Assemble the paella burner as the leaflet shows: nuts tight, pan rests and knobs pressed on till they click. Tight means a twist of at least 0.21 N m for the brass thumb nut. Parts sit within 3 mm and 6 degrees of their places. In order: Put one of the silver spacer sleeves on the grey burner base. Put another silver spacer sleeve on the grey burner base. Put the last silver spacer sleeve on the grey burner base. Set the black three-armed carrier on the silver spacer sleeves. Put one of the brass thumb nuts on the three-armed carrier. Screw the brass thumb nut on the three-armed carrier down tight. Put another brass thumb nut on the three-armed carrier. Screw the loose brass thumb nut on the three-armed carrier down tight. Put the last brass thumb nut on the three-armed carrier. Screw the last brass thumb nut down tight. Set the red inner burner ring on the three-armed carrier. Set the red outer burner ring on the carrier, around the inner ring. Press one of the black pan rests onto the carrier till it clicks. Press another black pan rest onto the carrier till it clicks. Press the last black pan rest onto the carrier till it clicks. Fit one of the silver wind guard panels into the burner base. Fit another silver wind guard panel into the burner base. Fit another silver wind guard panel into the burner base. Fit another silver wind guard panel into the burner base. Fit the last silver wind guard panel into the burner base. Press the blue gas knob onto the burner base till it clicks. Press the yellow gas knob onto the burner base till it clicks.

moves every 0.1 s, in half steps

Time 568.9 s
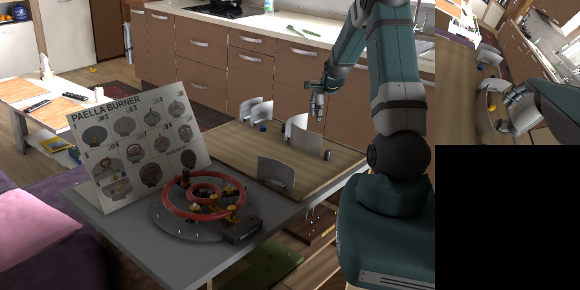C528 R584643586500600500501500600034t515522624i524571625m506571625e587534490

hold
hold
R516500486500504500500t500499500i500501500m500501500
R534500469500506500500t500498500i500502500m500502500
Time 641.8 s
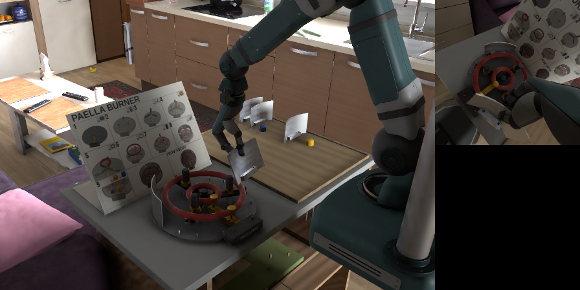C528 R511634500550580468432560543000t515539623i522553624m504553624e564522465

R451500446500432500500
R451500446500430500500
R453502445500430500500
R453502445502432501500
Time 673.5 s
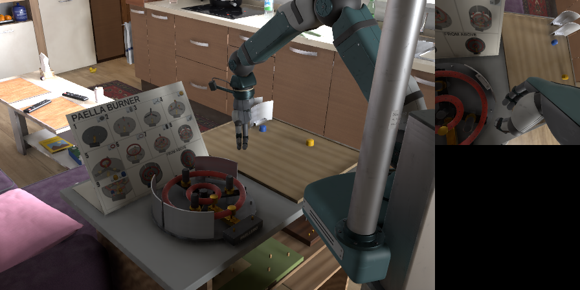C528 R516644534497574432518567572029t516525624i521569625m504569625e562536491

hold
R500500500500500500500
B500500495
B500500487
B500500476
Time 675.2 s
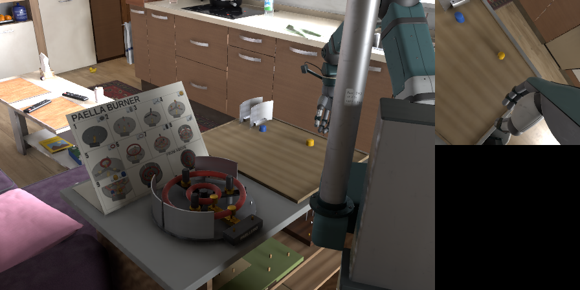C528 R586644565460574445555567550029t516525624i521569625m504569625e601536503

B500500418
B500500422
B500500426
B500500431
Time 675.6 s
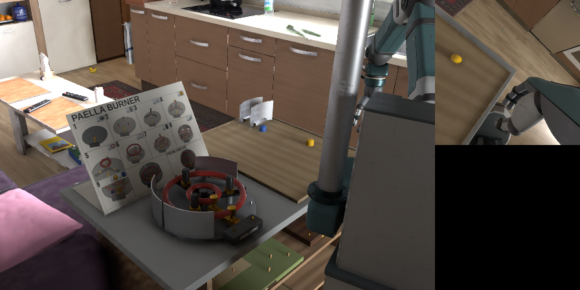C528 R617643565449574456565567536029t516525624i521569625m504569625e617536501

B500500438
R497500500 B500500446
B500500453
B500500462
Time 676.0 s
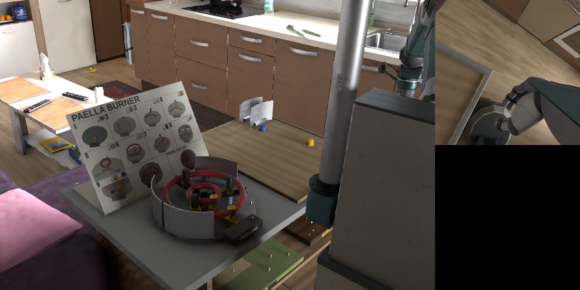C528 R636644561443574464570567526029t516525624i521569625m504569625e628536497

B500500471
B500500482
R497500500 B500500492
R496500502500498500500
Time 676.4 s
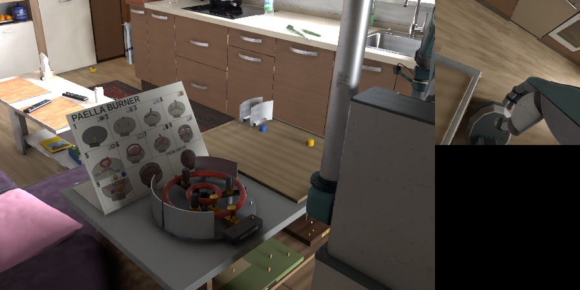C528 R646644558440574469572567520029t516525624i521569625m504569625e632536496

hold
R500500500
hold
hold
hold
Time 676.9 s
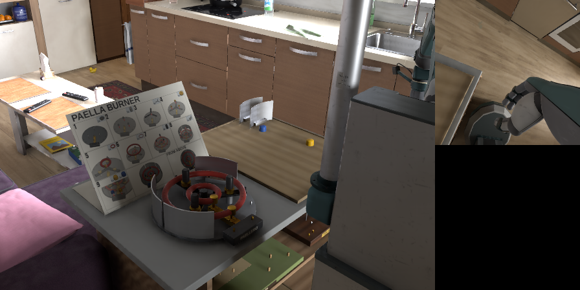C528 R645644558440574468571567521029t516525624i521569625m504569625e632536496

B504500500
B512500499
B523500499
B533500498
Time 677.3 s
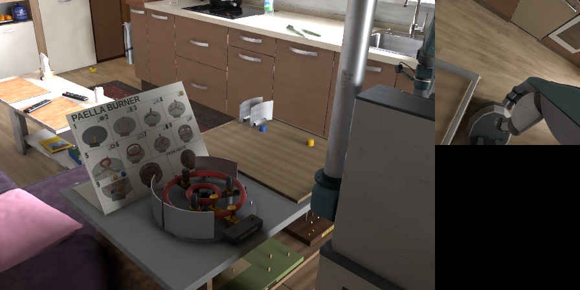C528 R650643562440574468571567521029t516525624i521569625m504569625e635536499

B543500498
B551500498
B558500498
B563500497
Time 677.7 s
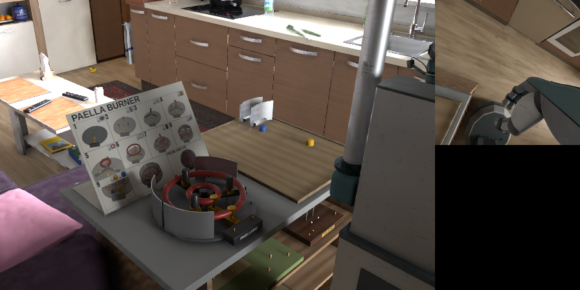C528 R667644577440574468571567520029t516525624i521569625m504569625e650536513

B568500497
B570500497
B571500497
B570500497
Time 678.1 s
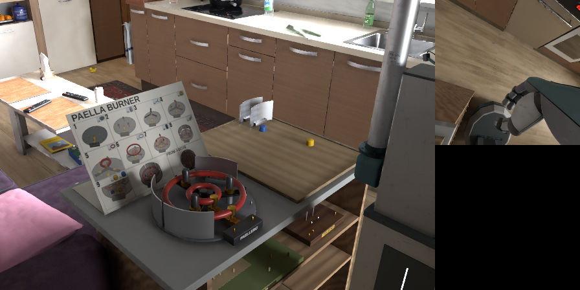C528 R689644597440574469572567520029t516525624i521569625m504569625e672536533

B567500497
B563500497
B557500497
B550500498
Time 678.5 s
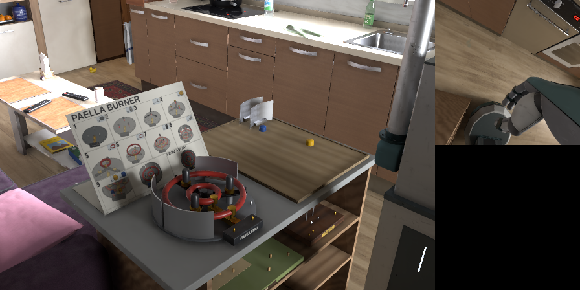C528 R709644615440573469572567519029t516525624i521569625m504569625e692536551

B542500498
B533500499
B522500499
B512500500
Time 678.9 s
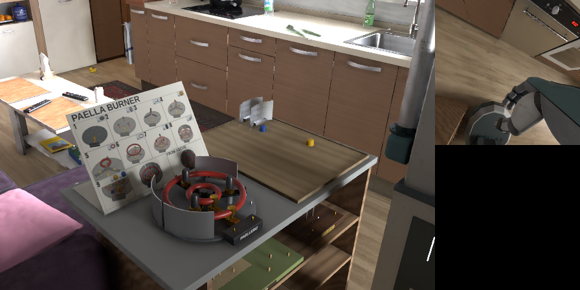C528 R718644623439573469572567519029t516525624i521569625m504569625e702536560

B503500503
B500500510
B499500519
B500500529
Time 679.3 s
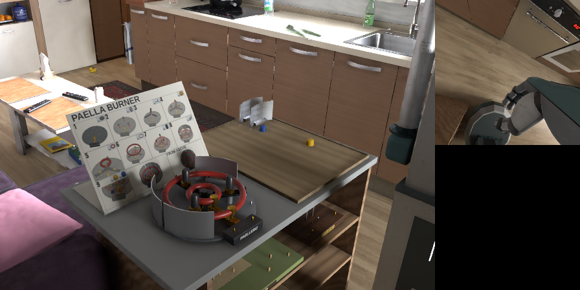C528 R714644624441574467571567521029t516525624i521569625m504569625e702536562

R499500502 B500500539
R497500500 B500500548
R497500500 B500500555
B500500562
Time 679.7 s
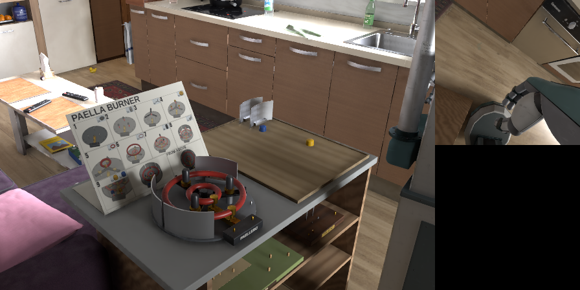C528 R695644629446574459567567531029t516525624i521569625m504569625e693536565

B500500569
R499500499 B499500574
B500500578
B500500582
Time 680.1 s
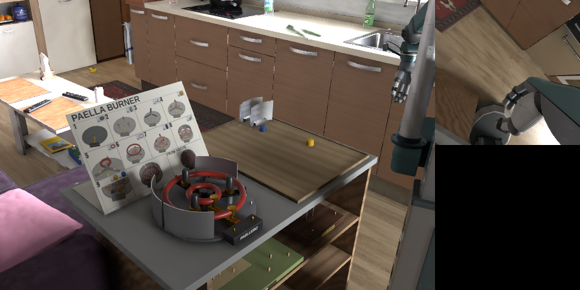C528 R666644631456574449559567545029t516525624i521569625m504569625e678536568

B500500584
R500500500 B500500584
B500500585
B500500584
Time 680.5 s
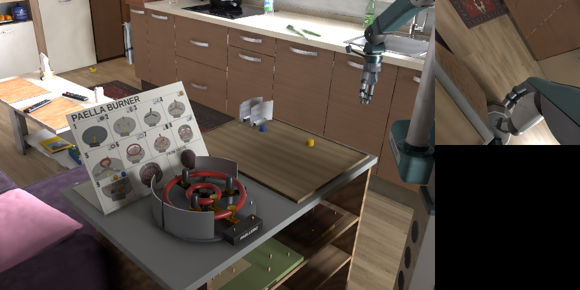C528 R633644626470574439546567558029t516525624i521569625m504569625e661536568

B500500582
B500500578
B500500573
B500500567
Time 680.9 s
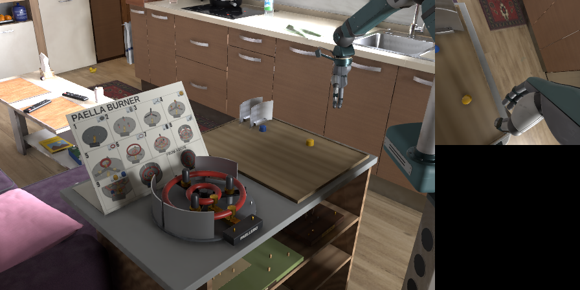C528 R606644614484574434532567567029t516525624i521569625m504569625e645536564

B500500561
B500500554
B500500546
R502500502 B500500537
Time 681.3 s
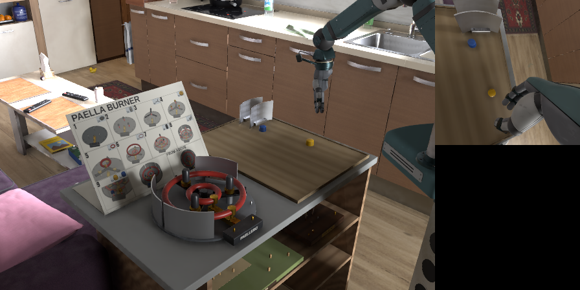C528 R590644604493574433523567571029t516525624i521569625m504569625e635536559

B499500528
R502500502 B499500518
B500500509
R502500502
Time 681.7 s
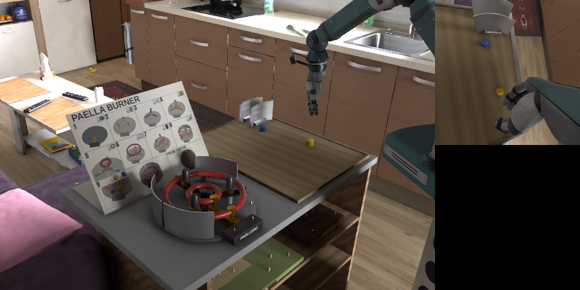C528 R584644599497574432518567572029t516525624i521569625m504569625e631536556

hold
hold
hold
E505500
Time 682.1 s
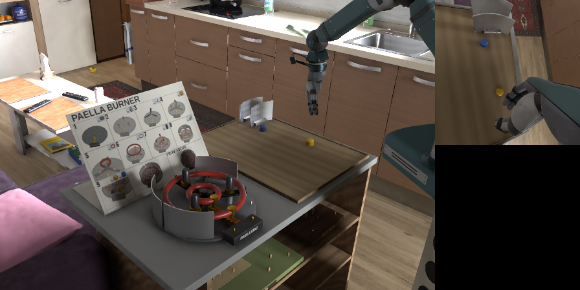C528 R584644600497574432518567572029t516525624i521569625m504569625e631536557

E525500
E556500
E591500
E619500
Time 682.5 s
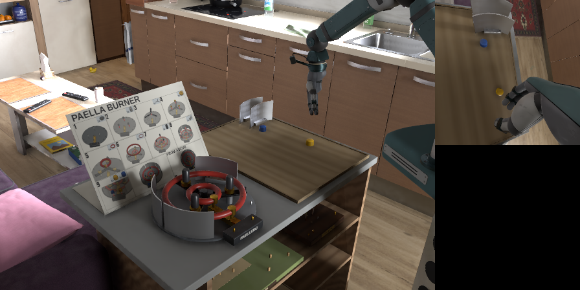C528 R585644600497574432518567572029t516525624i521569625m504569625e631536557

E633500
E632500
E614500
E582500
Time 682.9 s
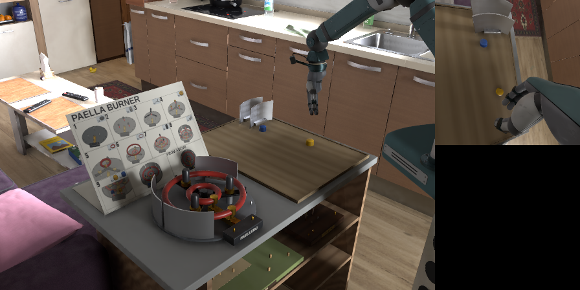C528 R585644600497574432518567572029t516525624i521569625m504569625e631536557

hold
hold
hold
hold
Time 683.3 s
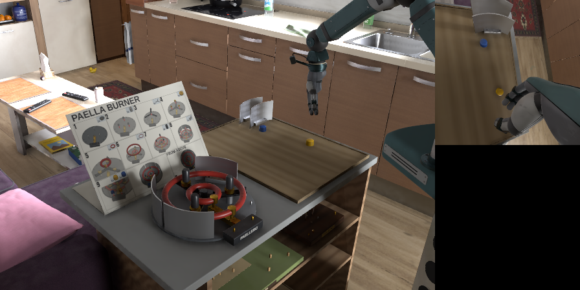C528 R585644600497574432518567572029t516525624i521569625m504569625e631536557

hold
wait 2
R486494518502496503500
R471490535507488507500
R456492556512480513500
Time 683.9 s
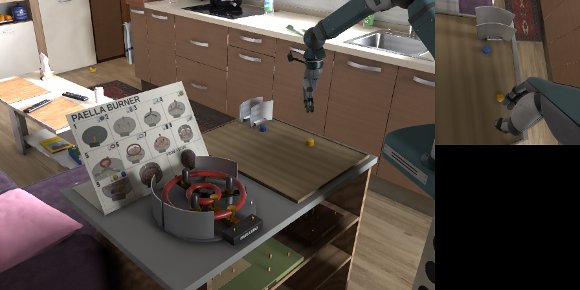C528 R581643605498576435512565575029t516525624i521569625m504569625e630538558

R447496567517472517500t499499500i500501500m500501500
R440496575524464520500
R435498581531458522500
R433498582536452523500t500499500i500501500
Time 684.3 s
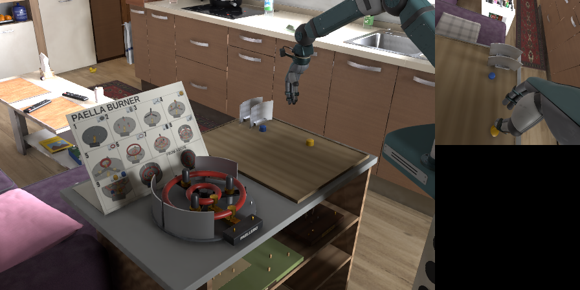C528 R568642621503586449482550585031t515524624i521570625m504570625e627544562

R433498582542450521500i500501500m500501500
R435496581544452520500
R434498579543454516500t500499500i500501500
R437500577543460511500
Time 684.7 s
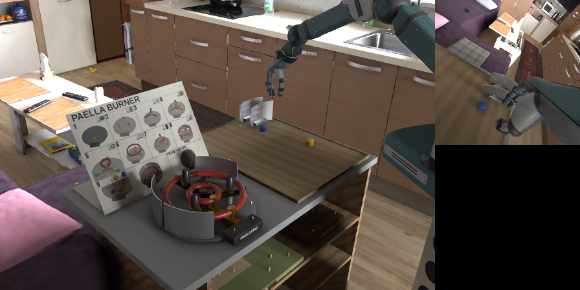C528 R554642639505598478448521583033t515523624i521571625m504571625e623550565

R442502571539466509500
R449504563532474507500
R457508553523482505500m500501500
R470520536515488504500
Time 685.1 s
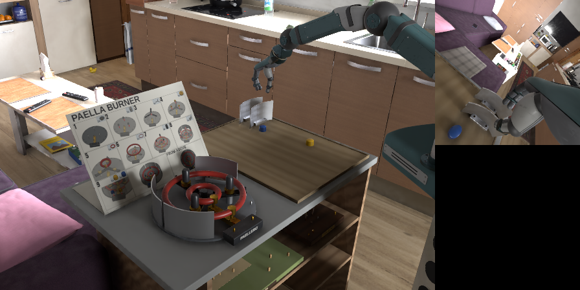C528 R544644652503600499434503575034t515523624i521571625m504571625e619559570

R484530519510494503500
R495522506
R500508503
hold
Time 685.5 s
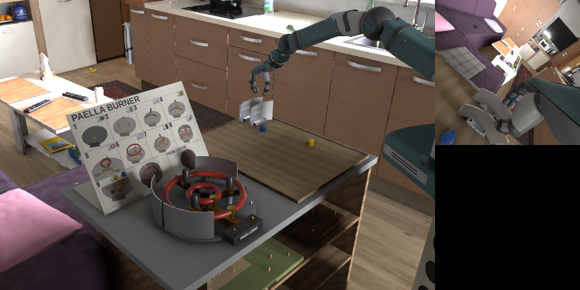C528 R543647654502600502433500574034t515523624i521571625m504572625e618563571

hold
R500516500502498499500
R500532500
R498548501502498499500
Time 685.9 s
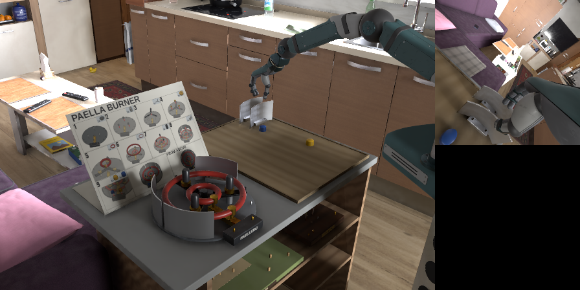C528 R543651654503600502432500573034t515523624i521571625m504572625e617565572

R498554501
R500554500
R502548499
R502538499
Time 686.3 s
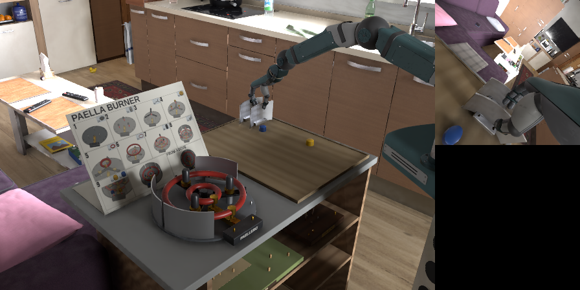C528 R543661654503600503432500573034t515523624i521571625m504572625e616571574

R502528499
R500514500
hold
R500500500
hold
Rt500504500i500495500m500495500
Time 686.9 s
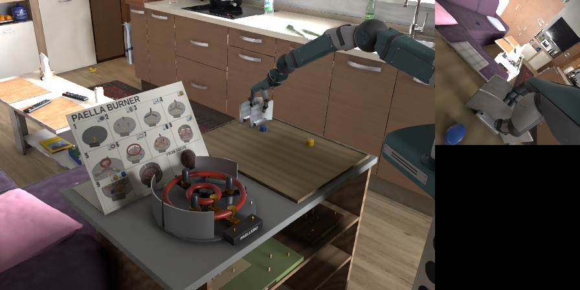C528 R543665654503600503432500573034t515523624i521571625m504572625e615573574

hold
Rt500504500i500495500m500495500
Rt500504500i500495500m500495500
Ri500495500m500495500
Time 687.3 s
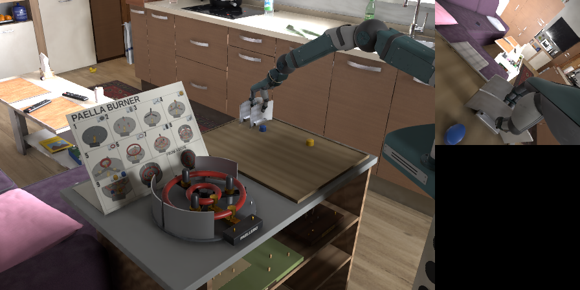C528 R543665654503600503432500573025t515527624i521566625m504566625e615573574

Rt500503500i500495500m500495500
Rt500504500i500495500m500494500
Ri500495500m500495500
Rt500504500i500494500m500494500
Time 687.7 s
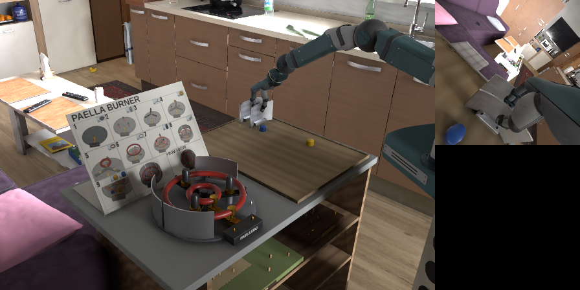C528 R543665654503600503432500573012t515531624i521559626m504559626e615573574

Rt500504500i500494500m500494500
Rt500504501i500494500m500494500
Rt500504500i500495499m500495499
Rt500505500
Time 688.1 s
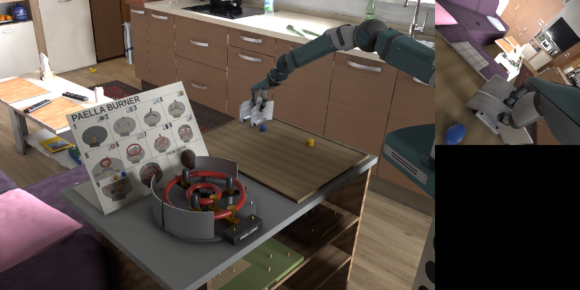C528 R543665654503600503432500573002t515536625i521552626m504552626e615573574

Rt500503500m500499500
Rt500507498i499495499m500498499
Rt501513495i499491497m500496498
Rt501516493i499488495m500494496
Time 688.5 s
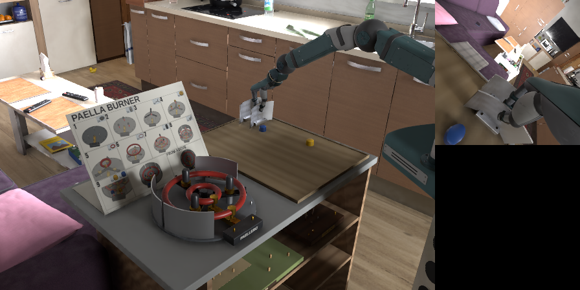C528 R543665654503600503432500573000t515537625i521552626m504552626e615573574

Rm500494497
Rt501516494m500494497
hold
hold
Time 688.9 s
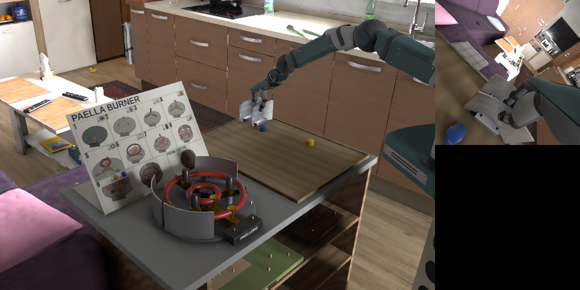C528 R543665654503600503432500573000t515537624i522550625m504551625e615573574

R500474500
R500446500
R500420500
R500408497
